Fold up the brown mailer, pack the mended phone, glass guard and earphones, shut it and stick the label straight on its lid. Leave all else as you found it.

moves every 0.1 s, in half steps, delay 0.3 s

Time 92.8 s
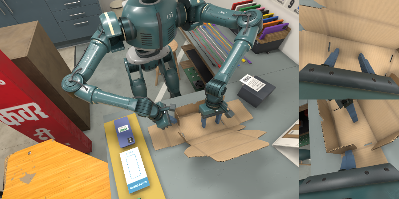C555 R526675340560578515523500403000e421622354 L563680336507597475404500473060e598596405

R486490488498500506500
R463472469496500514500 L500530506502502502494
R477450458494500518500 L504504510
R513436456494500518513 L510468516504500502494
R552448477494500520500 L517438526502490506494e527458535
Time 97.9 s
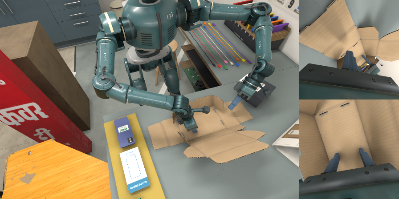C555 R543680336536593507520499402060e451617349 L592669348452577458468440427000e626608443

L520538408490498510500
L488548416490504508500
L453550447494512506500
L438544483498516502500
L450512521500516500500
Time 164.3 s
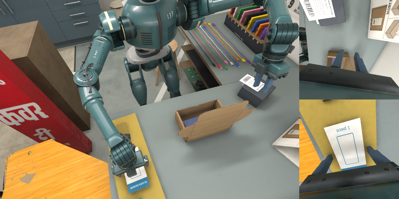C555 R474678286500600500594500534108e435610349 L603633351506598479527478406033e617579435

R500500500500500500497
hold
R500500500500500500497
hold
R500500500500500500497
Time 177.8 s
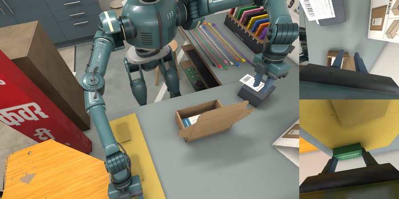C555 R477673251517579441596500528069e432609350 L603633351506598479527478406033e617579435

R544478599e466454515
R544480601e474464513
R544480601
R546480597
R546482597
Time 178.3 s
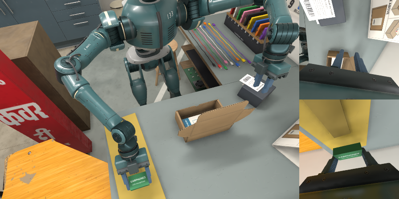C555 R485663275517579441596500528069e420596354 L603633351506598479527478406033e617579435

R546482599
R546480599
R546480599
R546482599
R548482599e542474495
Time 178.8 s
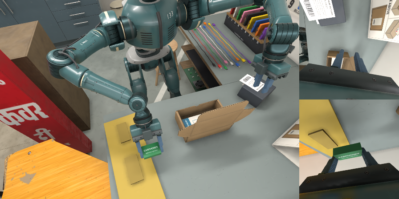C555 R497658301517579441596500528069e420590355 L603633351506598479527478406033e617579435

R552482593
R569490573
R587498552
R601504530
R608508518
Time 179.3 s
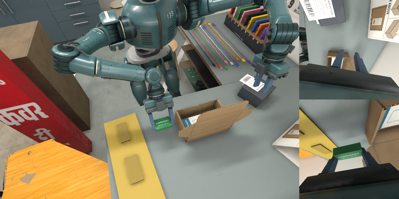C555 R510653327517578440596500528069e432585353 L603633351506598479527478406033e617579435

R608510514
R604508512500500500500
R592506510
R574506509
R542502505
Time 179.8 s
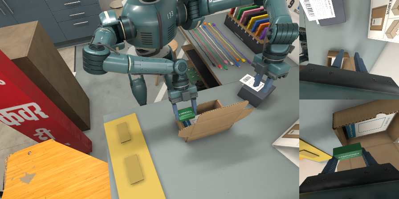C555 R538655333517579441596500528069e461588353 L603633351506598479527478406033e617579435

hold
R500500498
hold
hold
hold
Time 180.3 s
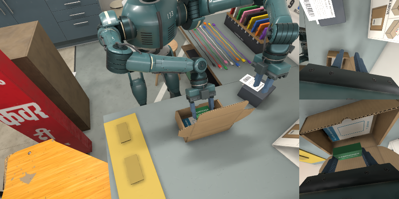C555 R550656335517579441596500527069e470590355 L603633351506598479527478406033e617579435

R512530496
R522562494
R520574494
R510566494
R502552496
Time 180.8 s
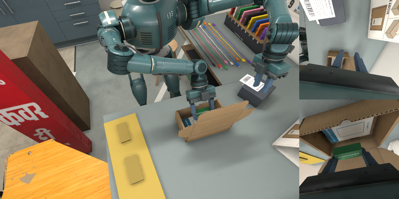C555 R553662334517579441596500528069e473594355 L603633351506598479527478406033e617579435

R500538498500498500516
R500520500
hold
hold
hold
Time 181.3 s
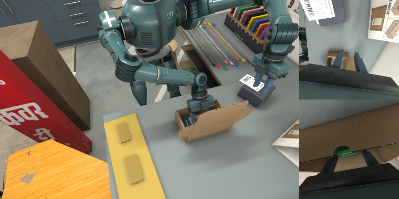C555 R554675334517579441596500528082e476601356 L603633351506598479527478406033e617579435

hold
R492462512502504498500
R482426522506508494497
R470424519514516490500
R460446509522524486497
R456460501524526484500
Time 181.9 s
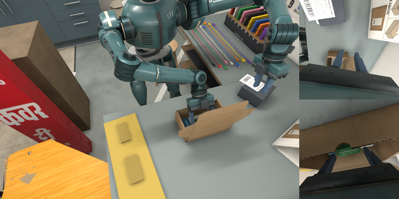C555 R552667336517580442597498526082e473597355 L603633351506598479527478406033e617579435

R456466501524526482497
R458468501524528482500
R458468499524528484497e444488493
R460468497524526484500
R460470495524526484497
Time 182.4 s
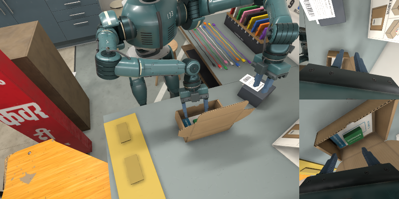C555 R541655337518588456598480501076e458592351 L603633351506598479527478406033e617579435

R460476489524526484500
R460480483524526482497
R460482477524526482500
R461486471526526485497
R461488469526528485500
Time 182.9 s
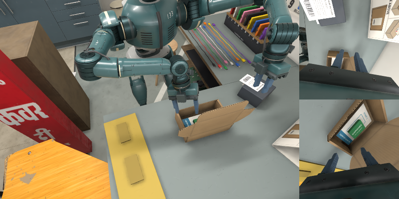C555 R530648335523593471591469472067e442592350 L603633351506598479527478406033e617579435

R463488469524526482497
R463486469522526482500
R463486469524526484497 L496500496
R463486469524526484500 L483498474502498500500
R463486469524526484497 L465496451504498500500
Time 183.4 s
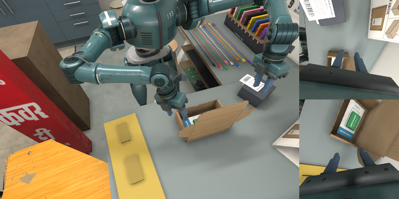C555 R520644327533593486575465443061e428596351 L603633351506598479527478406033e617579435

R469488467524528482500 L453496437506500500500
R477488468524528482497 L453496437504500502500
R495490466524526482500 L459498445502500502500
R513492464524526484497 L469498455502500500500
R529496463524526484500 L483498474
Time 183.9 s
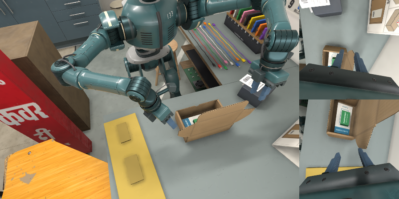C555 R511641319545589498552471420052e419600354 L595632339505598482528481406033e608578422

R535498465522524484497 L494500492500500500500
R522498478512516490500
R508498494504506496497
hold
R500500500498500500497
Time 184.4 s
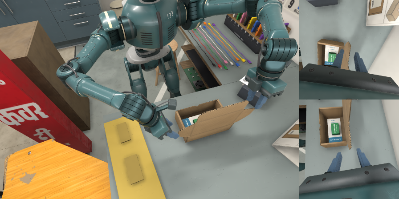C555 R517640310557582504531483406046e424604352 L590632333505598483528483406033e603579415

hold
R500500500500500500497
hold
R500500500500500500497
L500498498
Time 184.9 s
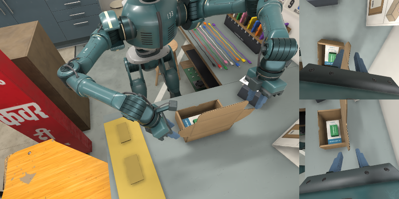C555 R517639310557582503530483406037e424604352 L590631333505598483528482406033e603579415

L502498498
hold
hold
R518526502502498500494 L502532494502500500494
R536550503e532512491 L504560488
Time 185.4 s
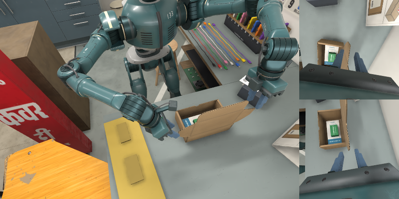C555 R517639310557582503530483406034e424604352 L591631332505598483528482406033e603579415

R536552501502500502494 L504560488502500502494
R522530502 L502536496
R506512508500500500494 L496514508500500500494
R498504514 L494506518
R494500516500500500494 L494502522500500500494e512486518
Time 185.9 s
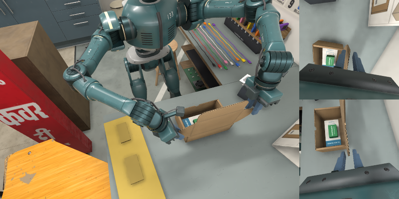C555 R523648311557582505531484406022e429606350 L591642331504599484528484405022e603584413

R496500516 L496500522
R498500508500500500497 L496500514500500500497
R500500504500502500500 L498502506500498500500
R500500504500508498497 L498502506500484502497
R498502506500516498500 L496502512500470506500
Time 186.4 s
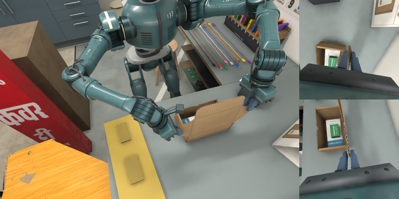C555 R523649314557582505531484406005e427606351 L590642335505599484528484405005e606582416

R498500508500520496500 L494502514498462506500
R498502508502520496500 L492502512498460506500
R498502508502520496500 L492502512498462506500
R498500508502520496504 L492502512498462506504
R498500508500520496500 L490502512498460506500
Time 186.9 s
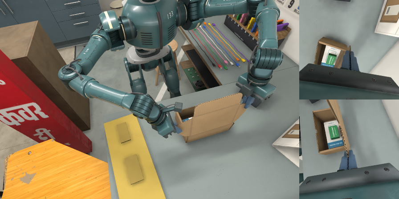C555 R522649316559581497518484403002e423605352 L589643338505599485552484416002e607581418

R500502508500520496500 L490502510498460508500
R500500508502520496500 L488502510498460506500
R500500508502520498500 L488502508498460506500
R500502508502520498500 L486502508498460506500e496486504
R500502508502520496500 L486502508498462506500e494486502
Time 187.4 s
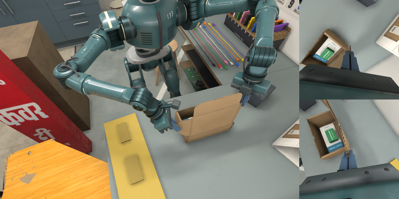C555 R522649318560579487499484401002e419604353 L586644341505599485579487440002e607579420

R502502508500520498500 L486500506498462506500e496490502
R502500508500520498500 L486500506498462508500e496492500
R502502508502520498500 L484500504498460508500
R502502508502520498500 L484500502498460506500
R502502508502520498500 L484500502498462506500
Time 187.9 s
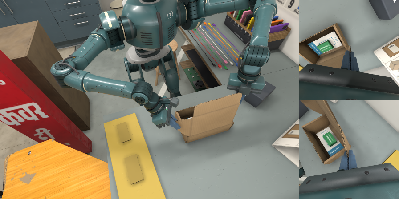C555 R522650320559577476480485403002e417602354 L582644343505599485596491472002e606577420

R502502508502520498500 L484500500498462506500
R504502508500520498500 L484500500498462506500
R504502506500520498500 L484500498498462506500
R504502506502520498500 L484500498498460506500
R504500506502520498500 L484500496498464506500
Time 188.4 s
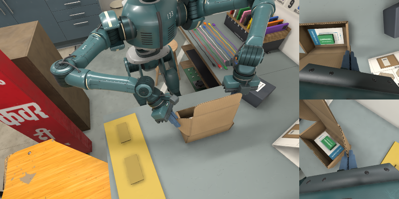C555 R523650322556576466462487408002e418602354 L578644343505599485600496508002e604575419

R504500508500520498500 L490500498498478504500
R504500508500520498500
R506500508500520498500
R506502506502518498500e518496494
R504502504502510498500 L500500500
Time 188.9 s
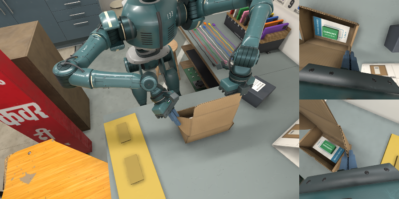C555 R524650324551575457445489417002e421602353 L576644343505599485595501532002e602574418

R500500502500504500500
hold
R500500500
hold
R502500502500508498500
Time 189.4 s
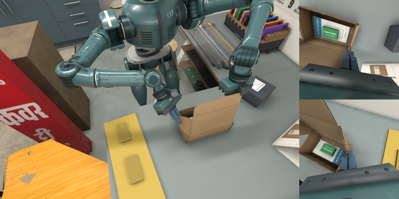C555 R524650325548574453438491422002e423602352 L576644343505599485595501532002e602573418

R504500504500516498500
R506500506502520498500
R506500506502520498500
R506502506500520498500
R506502506500520498500
R506502506502520498500
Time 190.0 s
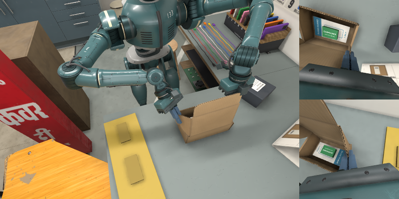C555 R525650326544574449430492429002e427603351 L576644343504599485595501532002e602573418

R506500504502520498500
R506500504500522498500e532494497
R506500504500520498500 Le498500504
R506500504500520498500
R508502502502520496500
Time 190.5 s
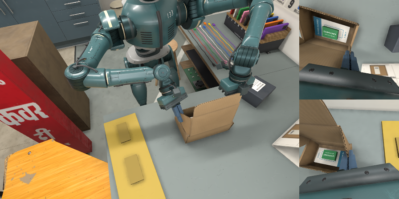C555 R527650327536573442418495444002e434603350 L576644343504599485595501532002e602574418

R508504504500522498500
R506500504500520498500
R506500502500520498500
R508500502502520498500
R508500502502520498500
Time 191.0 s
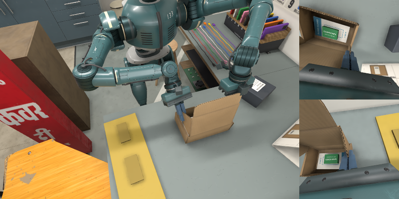C555 R529651328526573436408498460002e441603349 L576645343505599485595501532002e602573418

R506502504500522496500 L500500500498498500500
R508504506494524494500 L494504504490488500500
R508508508486524492500 L490508508484478500500
R504512510480516492500 L492512512476484498500e518492524
R498514512474506491500 L496516516474494493500e529504531
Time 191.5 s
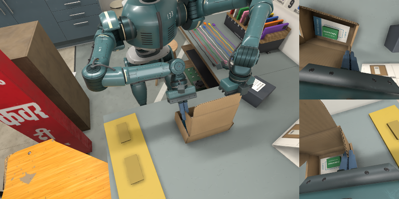C555 R531651329516572433402502478002e450604349 L575645343505599484594501533002e602573419

R496516512472502493500e518502502 L498520518472498493500e531512529
R496518510472502493500e526490505 L498520518472498493500e531518527
R496518508470502493500e532486505 L498522516472500493500e532526523
R496520508470500493500e538488507 L498524516472500491500e530534517
R494518506470498495500e540488509 L500524516474504489500
